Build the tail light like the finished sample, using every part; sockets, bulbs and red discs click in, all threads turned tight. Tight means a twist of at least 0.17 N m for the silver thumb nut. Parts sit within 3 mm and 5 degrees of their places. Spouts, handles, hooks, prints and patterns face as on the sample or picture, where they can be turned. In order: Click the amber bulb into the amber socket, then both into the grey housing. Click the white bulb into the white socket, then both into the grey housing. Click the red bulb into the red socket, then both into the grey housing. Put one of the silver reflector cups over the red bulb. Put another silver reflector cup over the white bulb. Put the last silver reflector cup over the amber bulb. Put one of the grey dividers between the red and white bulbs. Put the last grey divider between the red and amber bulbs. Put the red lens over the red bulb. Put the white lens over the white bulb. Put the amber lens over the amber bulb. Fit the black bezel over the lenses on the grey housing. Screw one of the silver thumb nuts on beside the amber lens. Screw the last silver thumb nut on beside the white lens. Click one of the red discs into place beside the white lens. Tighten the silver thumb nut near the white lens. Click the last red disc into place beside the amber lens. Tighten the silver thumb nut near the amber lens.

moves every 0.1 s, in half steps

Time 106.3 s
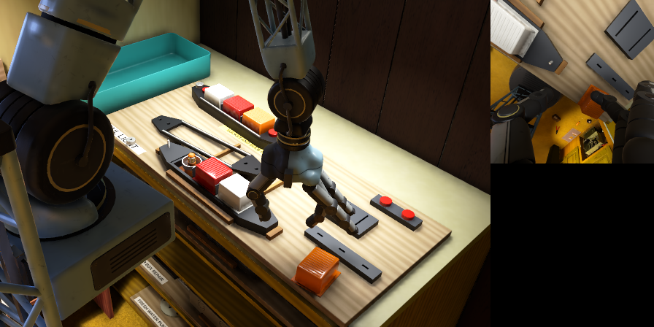C537 R529682445503600499597497475069t500453676i530618663m500545678r470625657e487504452

R562518419500564500500i500505496
R551514432500550500500i500505496
R539512450498532499500i500504496
R525508468498518499500
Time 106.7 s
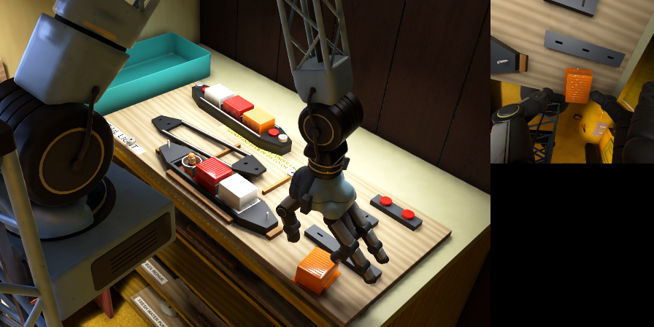C537 R540685431502600498581497441069t500453676i530623659m500545678r470625657e498509450

R514504483499510497500
hold
hold
hold
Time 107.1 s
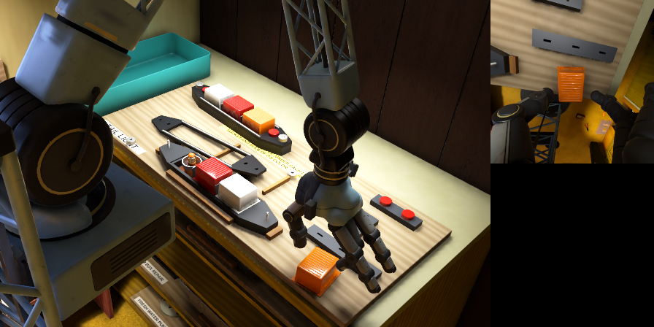C537 R542685428503600498578496437069t500453676i530624657m500545678r470625657e500509449

hold
hold
R498508499499498502500e507508504
R498516499501496503500e517512499
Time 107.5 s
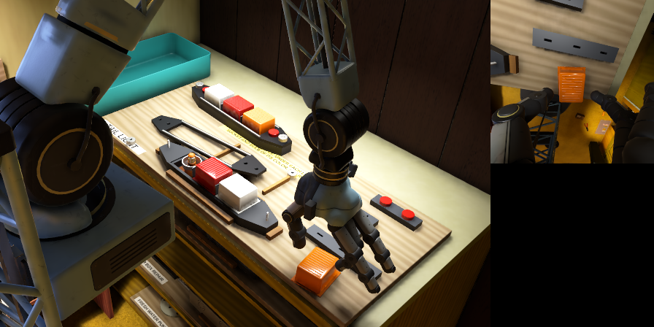C537 R541686429502600497578497438069t500453676i530624657m500545678r470625657e500510450

R498526499
R499532497t500502500m500498500
R499532497t500505500m500495500
R500524500t500509500m500492500
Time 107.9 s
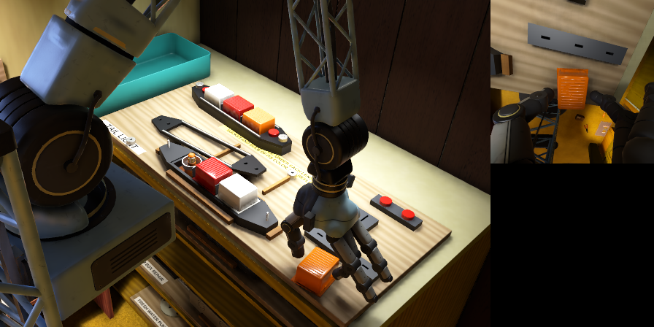C537 R541693428502600498579497439064t500455676i530624657m500542678r470625657e506513448

R500516500t500511500m500489500
R500510500t500502500i500500501m500496500r500499501
R500506500t500507499i500495504m500490498r500495504
R500504500t500511498i500493506m500483496r500493506
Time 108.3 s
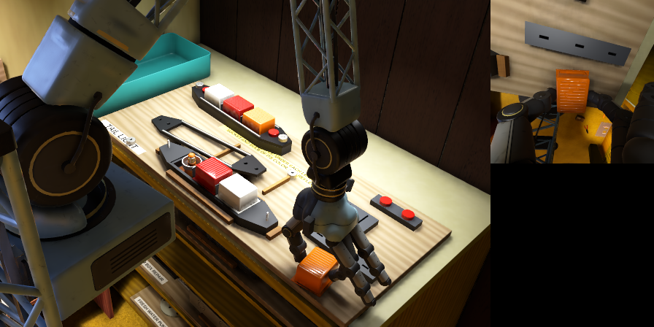C537 R541695428502600498579497439053t500461676i530624658m500537678r470623658e509515446

Rt500514497i500490508m500480495r500492506
Ri500494505r500492506
Rt500514497i500496503m500479495r500492506
Ri500498501r500492505
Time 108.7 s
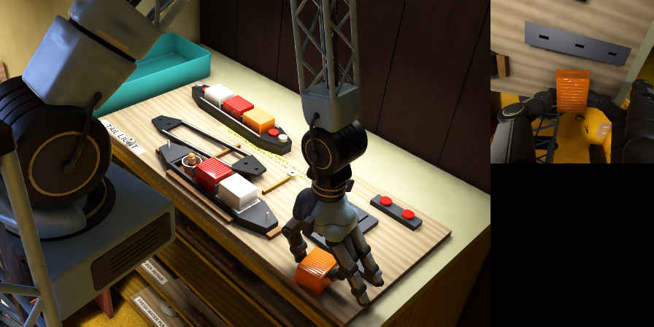C537 R541695428502600498579497439050t500462676i530611668m500535678r470612667e510515446

R500500500i500498502r500492505
R500496500i500498501r500492505
R497488501i500497502r500492505
R488474513500494500500i500499501r500492505
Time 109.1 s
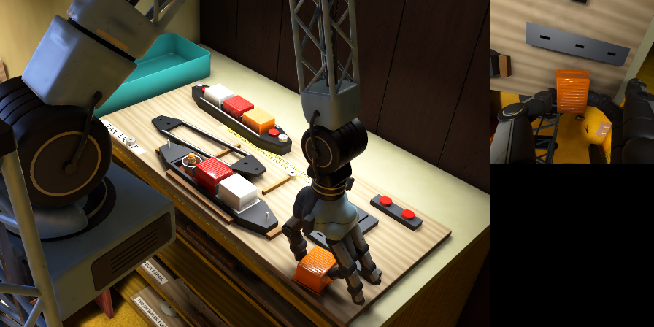C537 R541693429502600498579497439050t500462676i530605672m500535678r470603673e508514446

R475464532500486500500r500492504
R457458556498476499500
R442456570498470499500
R430454582500462500500r500498501e410454513
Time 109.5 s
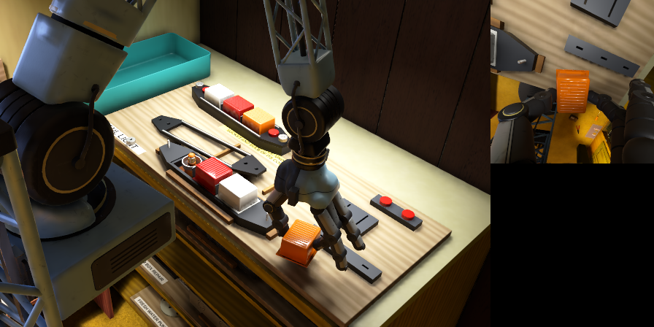C537 R531684441503600498589497454050t500462676i530608670m500535678r470596676e494507452

R425454589500454500500e416452492
R421458595500450500500e423456486
R420462598499448502500e428464490
R420474600499446502500
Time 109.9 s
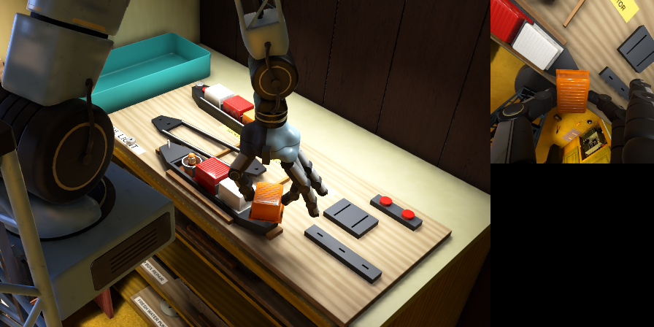C537 R515676460503600499599496489050t500462676i530608670m500535678r470595676e477498450

R418486600501446503500
R417496602501446503500
R417498602502446501500
R417500602500446500500
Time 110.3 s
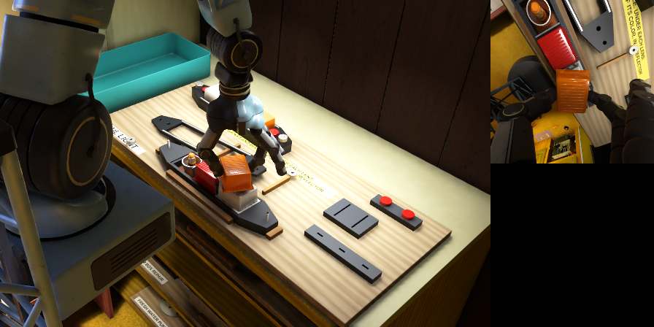C537 R498675481503600501596497528050t500462676i530608670m500535678r470595676e464497456

R415500601500448500500
R418502600501452503500
R421504596501458503500
R431508585502466501500
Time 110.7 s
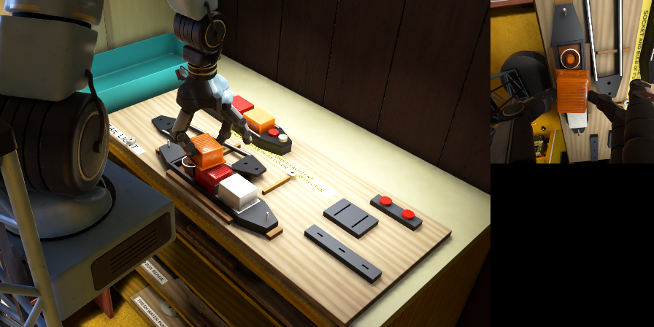C537 R481675501503600501581497558050t500462676i530608670m500535678r470595676e452499463

R441510572502472501500
R461510549502482501500
R478508529502490501500
R489504513
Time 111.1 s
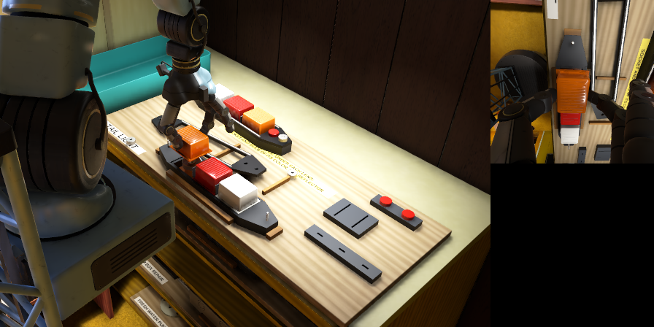C537 R473677511503600502574497567050t500462676i530608670m500535678r470595676e447503468

hold
hold
hold
hold
hold
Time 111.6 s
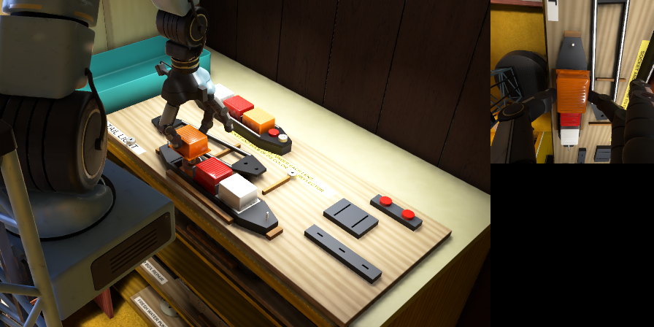C537 R473677511502600502574497567050t500462676i530608670m500535678r470595676e447503468

R503498499
hold
hold
hold
R500508500500498500500
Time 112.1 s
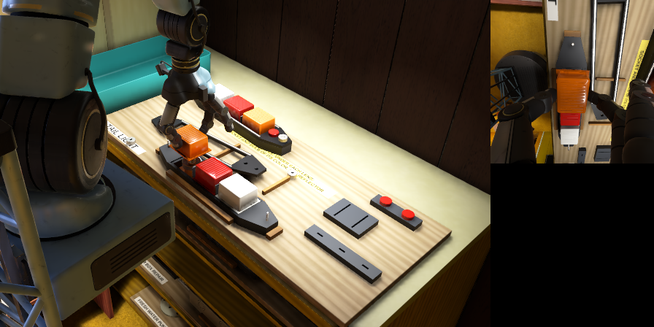C537 R473677511502600502574497567050t500462676i530608670m500535678r470595676e447502468

R500516500500496500500
R500520500
R500520500
R499524497
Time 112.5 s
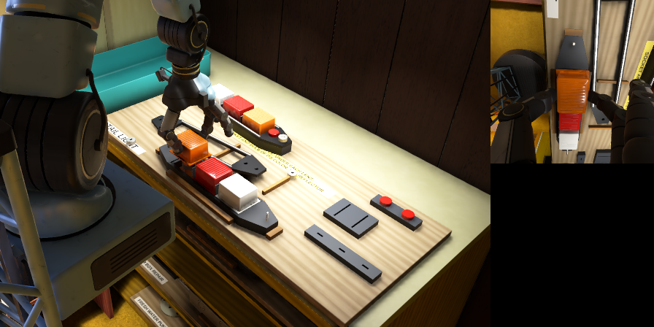C537 R473682511502600502573497568050t500462676i530608670m500535678r470595676e449505471

R501526498
R504526495
R507522492
R506518494
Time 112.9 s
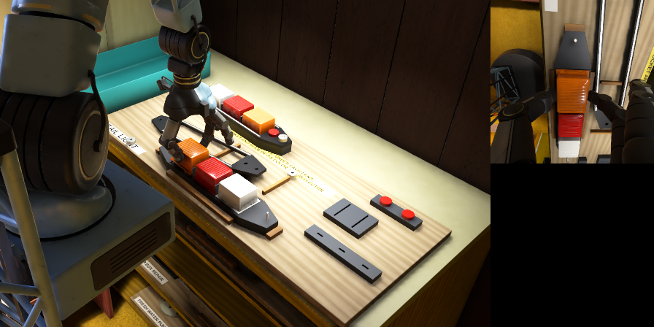C537 R474687510502600502573497568050t500462676i530608670m500535678r470595676e452508474

R505514497
R503512499
R501510498
hold
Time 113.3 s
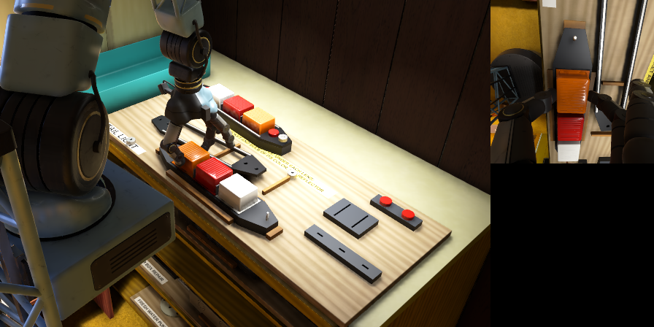C537 R474689509502600503573496568050t500462676i530608670m500535677r470595676e453510476

hold
hold
R501500498497500503500
R503498499496502507500
R503500499
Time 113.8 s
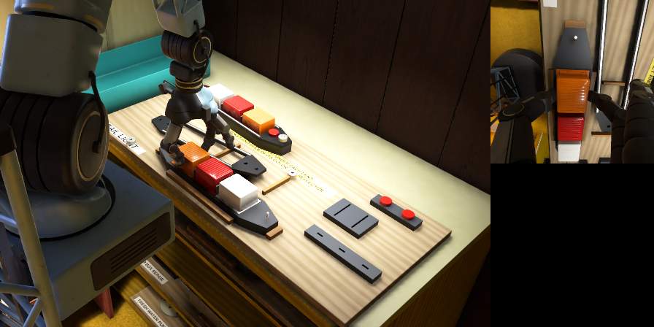C537 R474689509501600501573499568050t500462676i530608670m500535678r470595676e455510476

hold
R500502500
R500504500
hold
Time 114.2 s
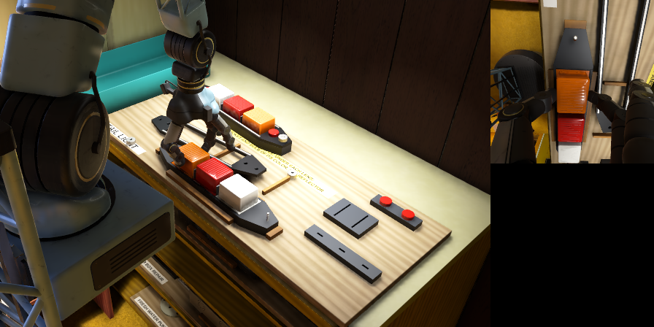C537 R474689509500600501573500568050t500462676i530608670m500535678r470595676e456510476

hold
Rt500511499i500499501m500483497r500499500
Rt500498503i500495503m500500503r500498500
Rt500471506i500494503m500527506r500497501
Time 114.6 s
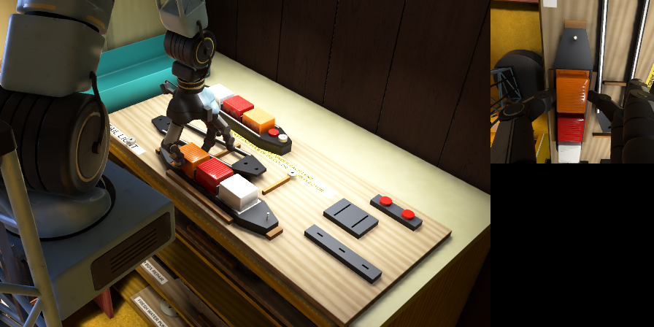C537 R474689509500600501574500568054t500460678i530604673m500537680r470593677e456510476

Rt500454502i500490504m500541504r500497501
Rt500453497i500489504m500545498
Rt500468494m500532494
Rr500499501
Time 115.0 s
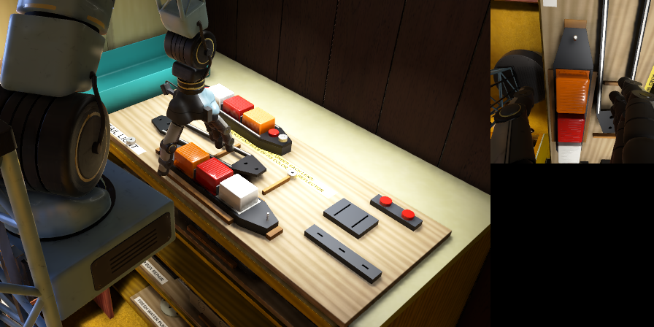C537 R474689509500600501574500568150t500412678i530591678m500586680r470591677e456510476

hold
Rt500496499m500503499
R500494500t500501499i500496500m500497500r500496500
R500484500t500506500i500493500m500493500r500492500
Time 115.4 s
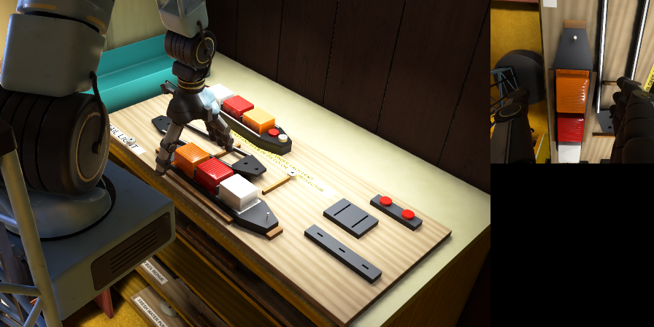C537 R474689509500600501574500568152t500408676i530589678m500589678r470589678e456510476

R500472500t500510500i500491500m500490500r500490500
R501462498t500510499i500490499m500490499r500490499
R500464500t500509499i500490499m500490499r500490499
R503470505t500508500i500490500m500490500r500490500
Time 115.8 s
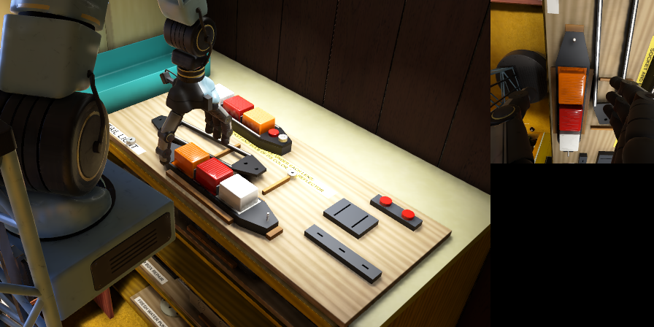C537 R474682509500600501573500568132t500420676i530576678m500575678r470576678e453506471

R505480512500498500500t500507500i500490500m500490500r500490500
R506486521t500507500i500489500m500489500r500489500
R509492526t500507499i500489500m500489500r500489500
R510496528500498500500t500508499i500489500m500489500r500489500
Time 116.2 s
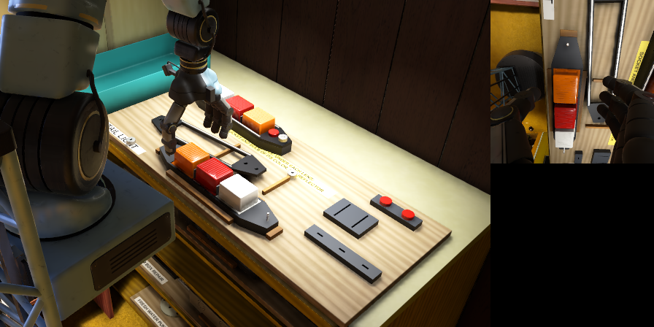C537 R476679513500600501573500568111t500429676i530563678m500562678r470563678e452505470

R511498531t500508499i500489500m500489500r500489500
R512498533500496500500t500509500i500489500m500488500r500488500
R514500536t500509500i500488500m500488500r500488500
R514500536501498498500t500510500i500488500m500488500r500488500
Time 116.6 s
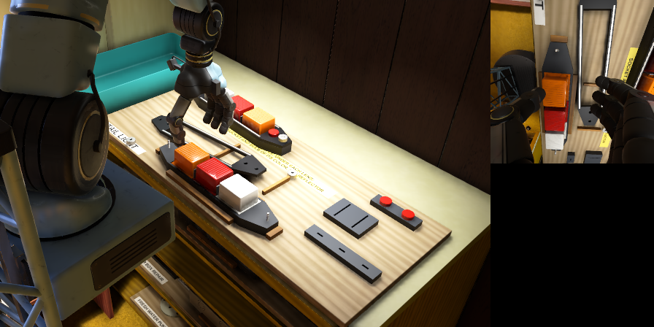C537 R478679521499600501571500570084t500439676i530548678m500547678r470547678e452507473

R513500538501498498500t500511500i500488500m500489500r500489500
R511500537500496500500t500510500i500489500m500489500r500489500
R511502537500496500500t500510500i500489500m500488500r500488500
R512502535501496498500t500511500i500488500m500488500r500488500e495514517
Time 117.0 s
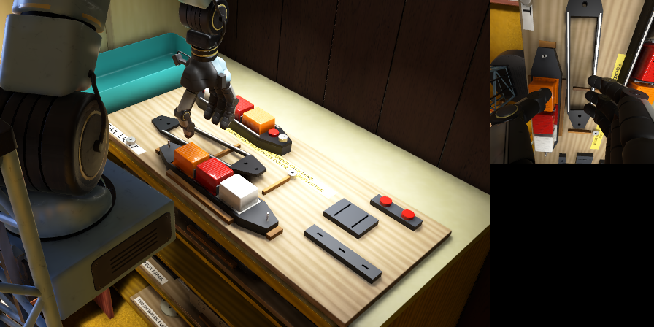C537 R481679529500600500570500572059t500451676i530534678m500533678r470533678e452510476

R511502533t500512500i500488500m500488500r500488500e495514515
R509502532503498499500t500512500i500494500m500495500r500495500e500514515
R512504529502498501500t500512500i500495500m500495500r500495500e502514513
R510504526500496500500t500512500i500496500r500497500e502512513
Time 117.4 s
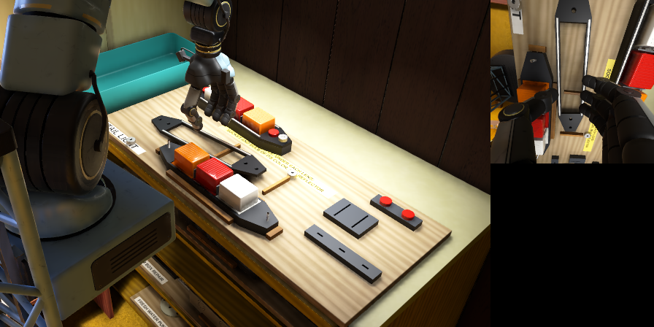C537 R483680534500600501568499573040t500462676i530526678m500525678r470525678e452513479

R509504524t500512500
R508504521t500502500m500498500r500498500
R507504519t500505498i500496499m500496499r500496499
R505502516t500502500i500499500m500499500r500499500
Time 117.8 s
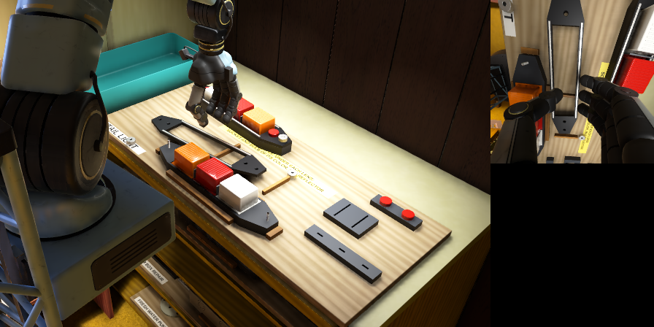C537 R484681540501600501568499574026t500471675i530521678m500521678r470521678e452515482

R506502514502498501500t500501500
R506502513t500505499i500498499m500498499r500498499
R505502510t500500501i500501500m500501500r500501500
R501502509
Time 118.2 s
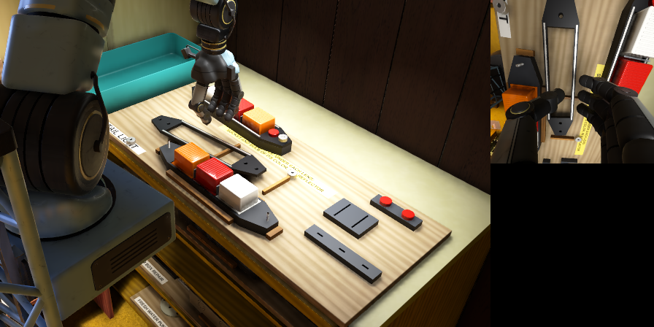C537 R485681542500600501567499574023t500474675i530520677m500520677r470520677e453517483

Rt500503499i500499500m500499500r500499500
R501500503t500501500i500501500m500501500r500501500
R501500503t500502499i500500501m500500501r500500501
Rt500501501i500502501m500502501r500502501
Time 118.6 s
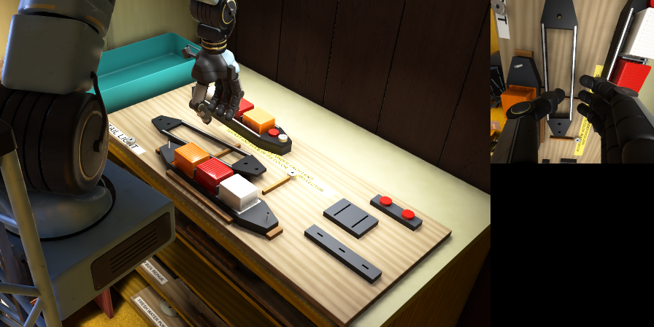C537 R486681543500600502567499574023t500475675i530521678m500521678r470521678e453517483

Ri500501500
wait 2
R503508499499500497500
R503518499
R503532499
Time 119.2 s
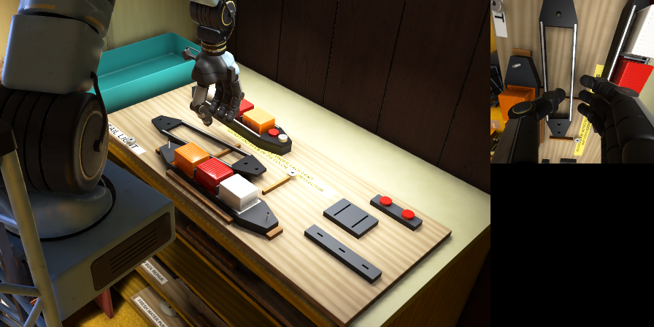C537 R486683543501600501567498574024t500475676i530522678m500522678r470523678e453518485

R503544499
R501552498
R498552499
R500544500
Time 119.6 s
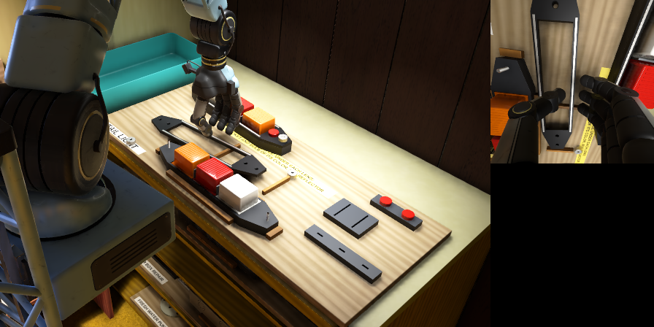C537 R486693543501600501567499574024t500476676i530522678m500522678r470523678e455525490

R502534501t500503500i500499500m500497500r500498500
R501522498t500506500i500495500m500494500r500494500
R498514499
R500506500t500506500i500495500m500494500r500494500
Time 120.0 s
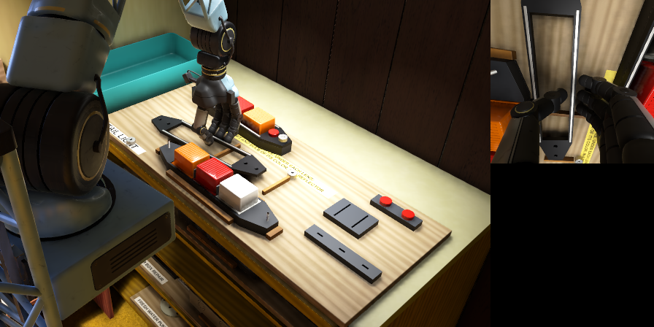C537 R486698543501600501567499574017t500479676i530520678m500519678r470519678e457528492

R500504500t500506500i500495500m500494500r500494500
Rt500506500i500495500m500494500r500494500
Rt500506499i500495500m500499499r500494499
Rt500500499i500495500r500499499
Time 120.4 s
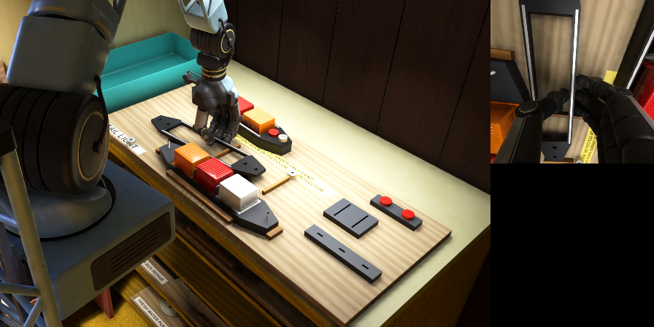C537 R486699543501600501567498574007t500484677i530514678m500514679r470514679e457529492

Rt500505498i500499499m500496499r500497499
Rt500510496i500497498m500493498r500494498
Rt500516493i500494497m500491497r500491497
Rt500516493i500493497m500491497
R502494501
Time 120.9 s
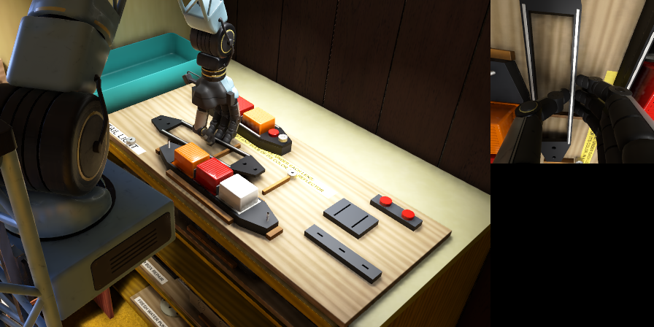C537 R486699543501600501567498574005t500485676i530513678m500513678r470513678e457529492

R502490501
R505488504501502498500
R508490507503504499500
R513492511503506499500
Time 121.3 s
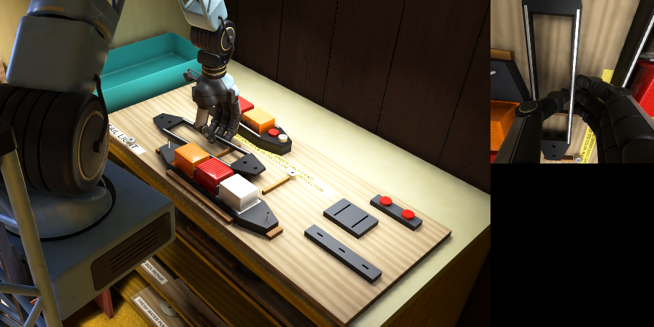C537 R486697543502600501567498574005t500485676i530513678m500513678r470512678e456528492

R519496512502508501500
R519498514500510500500
R517502514501508498500
R512504508501506498500
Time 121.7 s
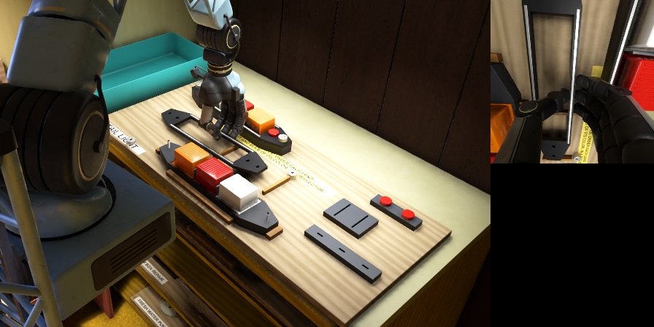C537 R490697546503600502572496569005t500485676i530513678m500513678r470512678e457529493

R509506505503504499500
R507506504
R502504501
hold
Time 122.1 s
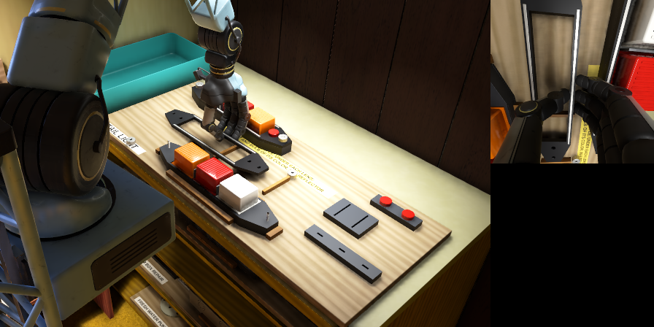C537 R492699547504600503573495568004t500485676i530513678m500513678r470512678e457531494

hold
R500500500
hold
hold
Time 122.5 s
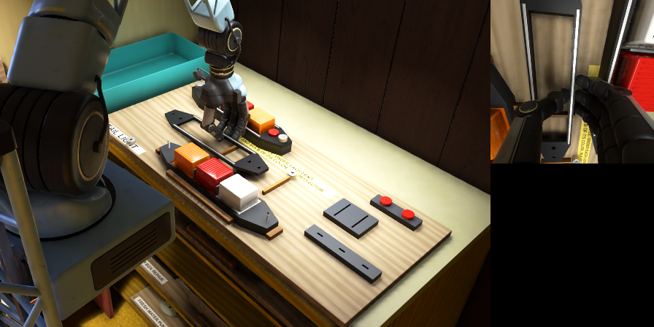C537 R492699547504600503573495568004t500485676i530513678m500513678r470512678e457531494

hold
R496498499
R492500499t500511495i500495498m500493497r500494497
R492500499t500504498i500498499m500497499r500498499
Rt500499500i500501500m500501500r500501500
